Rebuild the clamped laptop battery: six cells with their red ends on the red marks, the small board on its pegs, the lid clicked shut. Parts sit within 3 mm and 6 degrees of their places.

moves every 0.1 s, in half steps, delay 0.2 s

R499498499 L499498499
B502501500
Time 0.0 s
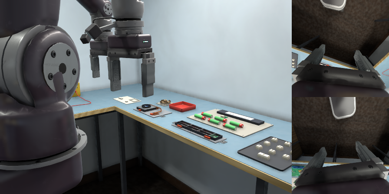C514 R495532398500600500425500566094e473431351 L468538478499600500425500566094e428447433

B506503498
B513506496
B520510495
B526513493
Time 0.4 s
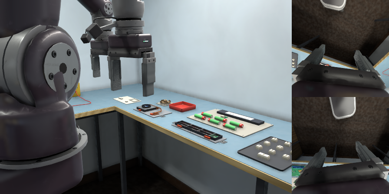C514 R495532399500600500425500567094e473431352 L469538479500600500425500567094e428447434

B532516491
B538518490
B543521488
B548523487
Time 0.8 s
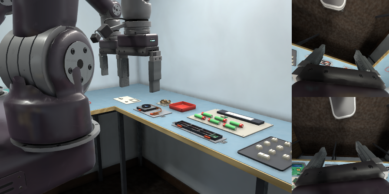C514 R500532411500600500427500568094e477431362 L475538491500600500427500568094e433447445

B552524486
B556526484
B559528483
B562530483
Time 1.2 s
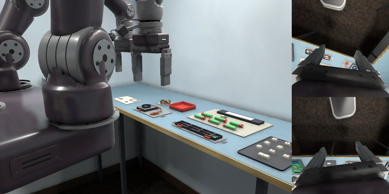C514 R508532430500600500430500571094e483431382 L487538511500600500430500571094e443447467

B565531483
B565531482
B566531482
B567532482
